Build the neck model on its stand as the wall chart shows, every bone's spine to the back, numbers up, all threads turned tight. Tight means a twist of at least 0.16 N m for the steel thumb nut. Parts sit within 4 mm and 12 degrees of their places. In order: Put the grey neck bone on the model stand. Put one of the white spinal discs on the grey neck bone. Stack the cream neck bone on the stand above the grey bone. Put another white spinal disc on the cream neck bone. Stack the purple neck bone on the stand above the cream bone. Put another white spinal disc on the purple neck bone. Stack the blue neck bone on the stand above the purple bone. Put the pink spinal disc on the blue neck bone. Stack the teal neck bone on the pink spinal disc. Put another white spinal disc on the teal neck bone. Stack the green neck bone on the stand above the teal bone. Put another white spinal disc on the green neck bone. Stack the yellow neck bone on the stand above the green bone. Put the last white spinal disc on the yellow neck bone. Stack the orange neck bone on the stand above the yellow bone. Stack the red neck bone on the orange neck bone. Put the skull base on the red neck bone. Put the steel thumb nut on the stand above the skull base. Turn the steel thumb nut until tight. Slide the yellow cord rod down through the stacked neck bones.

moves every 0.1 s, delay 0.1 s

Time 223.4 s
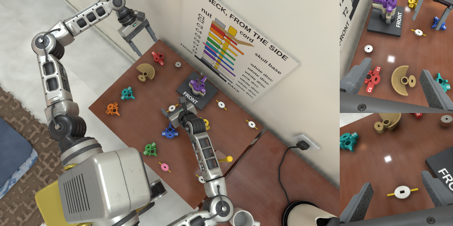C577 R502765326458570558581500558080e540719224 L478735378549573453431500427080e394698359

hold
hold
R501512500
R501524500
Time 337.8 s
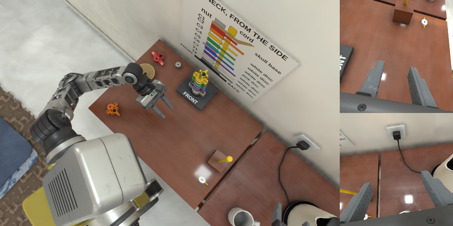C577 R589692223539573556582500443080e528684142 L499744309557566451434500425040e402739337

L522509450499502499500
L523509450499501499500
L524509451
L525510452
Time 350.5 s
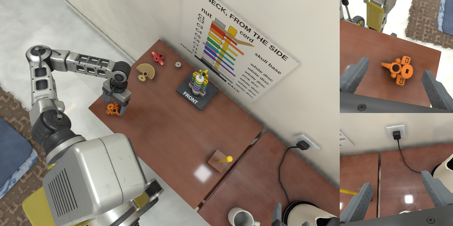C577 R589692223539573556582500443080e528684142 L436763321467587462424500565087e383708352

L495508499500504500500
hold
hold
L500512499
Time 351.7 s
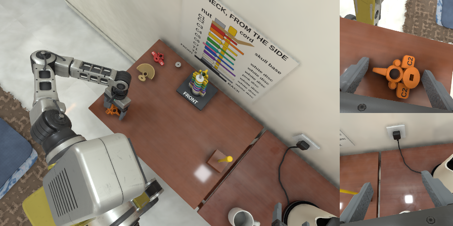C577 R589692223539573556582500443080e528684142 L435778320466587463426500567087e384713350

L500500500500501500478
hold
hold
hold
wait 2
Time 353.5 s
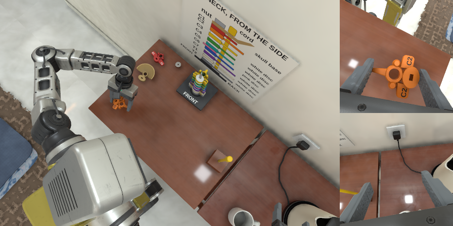C577 R589692223539573556582500443080e528684142 L449756323477586454410500544072e388710353

L539473508500481500500
L540472508500481500500e525498506
L541471509499481499500
L541469510499481499500
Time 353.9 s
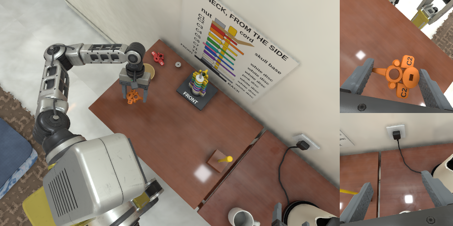C577 R589692223539573556582500443080e528684142 L466744327491586449401499516072e399711355

L540467510499481500500
L540466511500481500500
L540465511500481499500
L541465511500481499500
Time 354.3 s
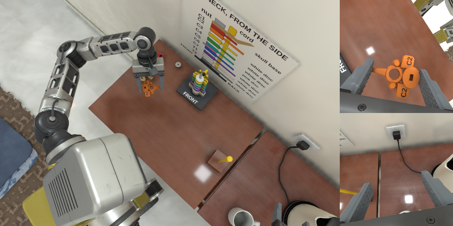C577 R589692223539573556582500443080e528684142 L484729332506585448401499487072e411708357

L541466512500481500500
L542467513500481500500
L544469513501481499500
L547474513501481499500
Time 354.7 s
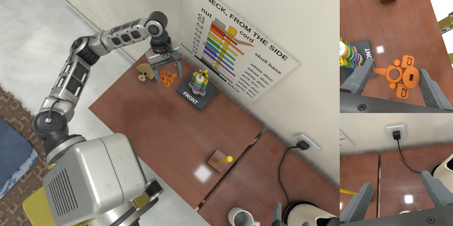C577 R589692223539573556582500443080e528684142 L502714337521585452409499459072e425702357

L548480514501481500500
L547487514502482500500
L544493512502483500500
L537499510501485500500
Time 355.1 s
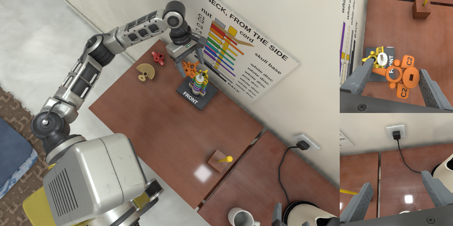C577 R589692223539573556582500443080e528684142 L525706344533586462425499434072e444692352

L530504508501488500500
L520508506501492500500
L511510504501494500500
L505507502
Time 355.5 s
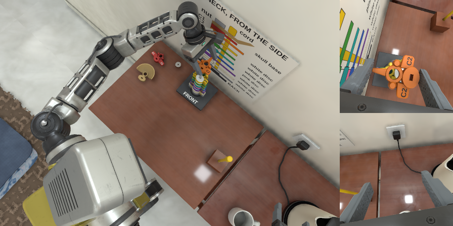C577 R589692223539573556582500443080e528684142 L534709346538587467435500424072e450691349

hold
hold
hold
L500501500
L501503499500501500500
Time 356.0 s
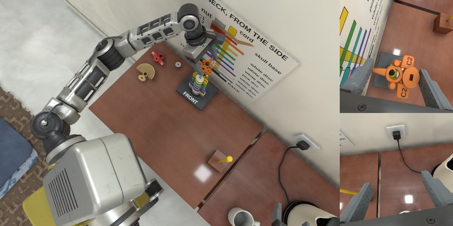C577 R589692223539573556582500443080e528684142 L535709346538587468436500423072e450691349

L501507499
L500511500
L500513500
L500514500
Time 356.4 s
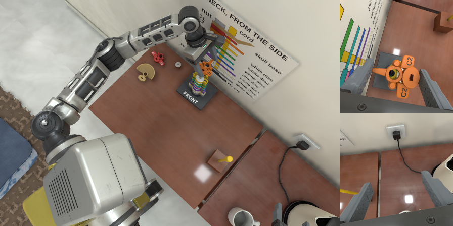C577 R589692223539573556582500443080e528684142 L535712346538587468435500424072e450693349

L500517501e494507502
L500518501
L500520501
L500522501
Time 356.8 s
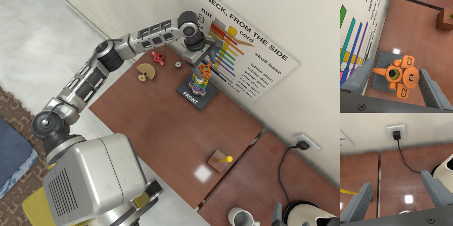C577 R589692223539573556582500443080e528684142 L535720346538587467435499424072e448697349

L501518500
L501511501500500500515
L501505501
hold
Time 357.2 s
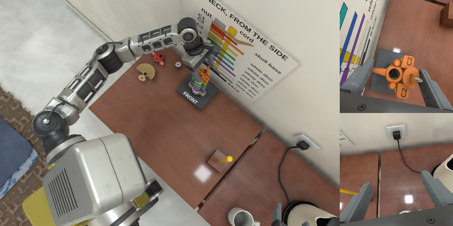C577 R589692223539573556582500443080e528684142 L535726346538587467435500424087e447700349

hold
hold
hold
L493492505
L486483511501500500500
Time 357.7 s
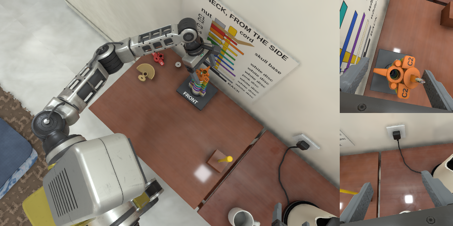C577 R589692223539573556582500443080e528684142 L535727346538587467435500424087e447700349

L480479515501502501500
L476484515502506502513
L473499513503511503500
L472514509504515504500
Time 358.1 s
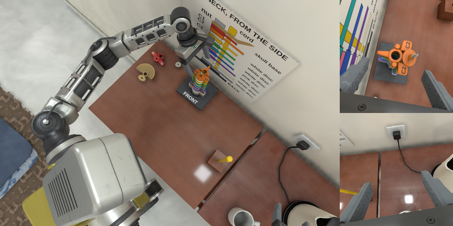C577 R589692223539573556582500443080e528684142 L527719352535588468432500427095e442697352

L473523507505516505500
L476524507505517504500
L479523508505517504500
L481522509505517503500
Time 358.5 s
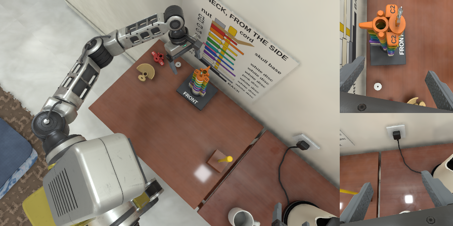C577 R589692223539573556582500443080e528684142 L515727355522592467417500445100e437699354

L483520510505517503500
L484519512505517503500
L486517513505517502500
L487516513505517501500e497498502
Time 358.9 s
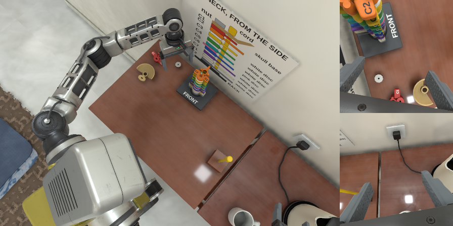C577 R589692223539573556582500443080e528684142 L507737360509595470404500472100e435701354

L488515514506517501500
L489514515506517500500
L489514515505518500500
L489514515505518500500
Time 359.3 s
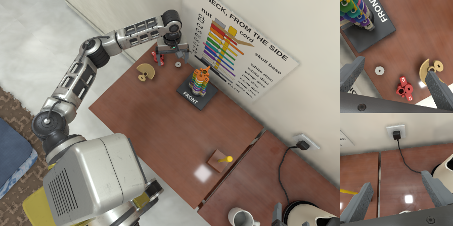C577 R589692223539573556582500443080e528684142 L502743366502597476400500494100e434700355

L490513515505517500500
L490513516504517500500
L489512516504517499500
L489513515505517499500
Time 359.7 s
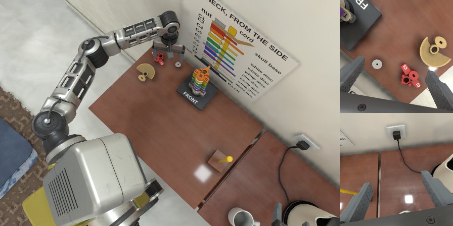C577 R589692223539573556582500443080e528684142 L497750373496599484403500524100e432701355

L489513515505518498500
L489513515504518498500
L488513514504517498500
L488513513504517498500
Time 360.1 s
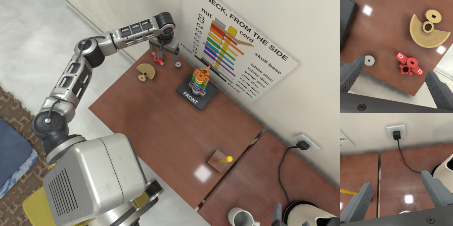C577 R589692223539573556582500443080e528684142 L493755379495599491411500546100e429703356

L488514512503517498500
L489515511503516498500
L491514509503514497500
L494513506502512497500
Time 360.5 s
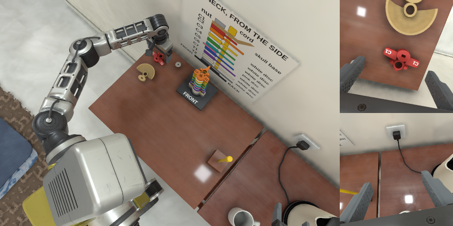C577 R589692223539573556582500443080e528684142 L487762385497600498428500569100e422705357

L496511504502510498500
L498509502501507499500
L500505501501504500500
L500502500500501500500
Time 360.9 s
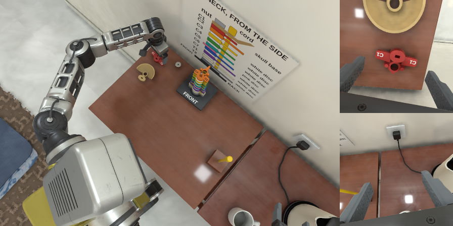C577 R589692223539573556582500443080e528684142 L485766386500600500437500578100e420706357

hold
hold
L500512500e501502499
L500523500e503505498
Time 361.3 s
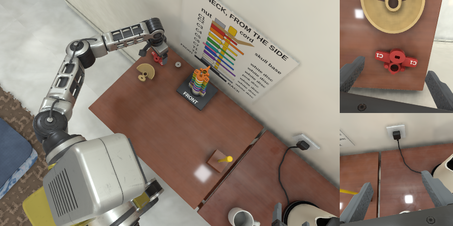C577 R589692223539573556582500443080e528684142 L485767386500600500438500578100e420707357

L500526500
L500521500
L500515500
L500510500
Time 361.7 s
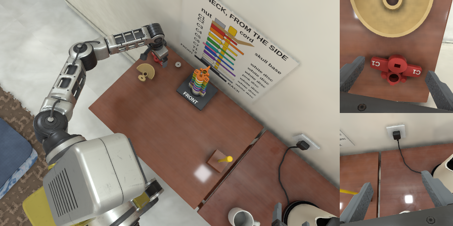C577 R589692223539573556582500443080e528684142 L485776386500600500438500578100e421709356

hold
L500501500
L500500500500500500471
hold
